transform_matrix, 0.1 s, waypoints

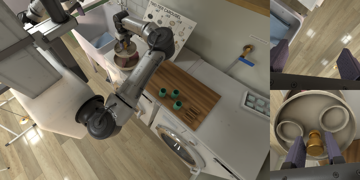R 490 98 190, 1 0 -100, 98 -21 1, 39. L 375 377 320, 7 -19 -98, -94 -34 0, 94. Base. Camera 37 -388 770, 35 31 -88, 64 -77 -2
right matrix: 0.209 0.978 0.011 0.490 0.978 -0.209 -0.003 0.098 -0.001 0.011 -1.000 0.190; gripper: 0.039
left matrix: 0.330 -0.941 0.075 0.375 -0.921 -0.338 -0.194 0.377 0.208 -0.004 -0.978 0.320; gripper: 0.094
base: 0.000 0.000 0.000

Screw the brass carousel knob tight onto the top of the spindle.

right matrix: -0.096 0.995 0.005 0.490 0.995 0.096 -0.005 0.097 -0.005 0.004 -1.000 0.189
left matrix: 0.330 -0.941 0.075 0.375 -0.921 -0.338 -0.194 0.377 0.208 -0.005 -0.978 0.320
base: 0.000 0.000 0.001
